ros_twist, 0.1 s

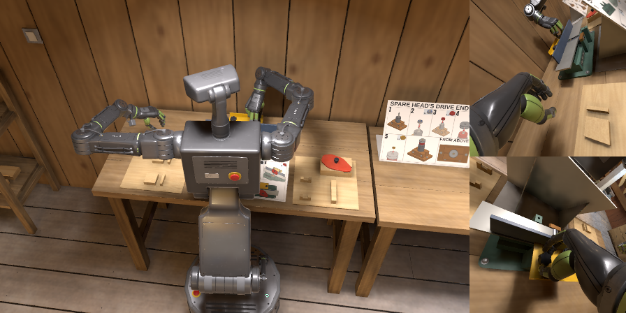R 490 -123 143, 4 -2 -100, -91 41 -5, 29, tips 15 24 124, 24 68 126, 6 68 125, -10 40 66, -22 39 60. L 401 352 168, 13 -23 -97, -48 84 -26, 24, tips 15 -27 124, 21 -66 126, 5 -66 125, -13 -67 121, -27 -68 110. Base. Camera -1079 -141 1501, 69 6 -72, 5 -100 -3

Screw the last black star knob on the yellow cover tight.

right_twist: {linear: {x: 0.000, y: 0.000, z: 0.000}, angular: {x: 0.00, y: 0.00, z: 0.00}}
right_gripper: {position: 0.013}
right_thumb: {thumb_x: 0.002, thumb_y: 0.060, thumb_z: -0.018}
right_index: {index_x: -0.006, index_y: -0.025, index_z: -0.016}
right_middle: {middle_x: -0.004, middle_y: -0.045, middle_z: -0.010}
right_ring: {ring_x: 0.000, ring_y: 0.000, ring_z: 0.000}
right_little: {little_x: 0.008, little_y: 0.000, little_z: -0.011}
left_twist: {linear: {x: 0.000, y: 0.000, z: 0.000}, angular: {x: 0.00, y: 0.00, z: 0.00}}
left_gripper: {position: 0.024}
left_thumb: {thumb_x: 0.000, thumb_y: 0.000, thumb_z: 0.000}
left_index: {index_x: 0.000, index_y: 0.000, index_z: 0.000}
left_middle: {middle_x: 0.000, middle_y: 0.000, middle_z: 0.000}
left_ring: {ring_x: 0.000, ring_y: 0.000, ring_z: 0.000}
left_little: {little_x: 0.000, little_y: 0.000, little_z: 0.000}
cmd_vel: {linear: {x: 0.000, y: 0.000}, angular: {z: 0.00}}
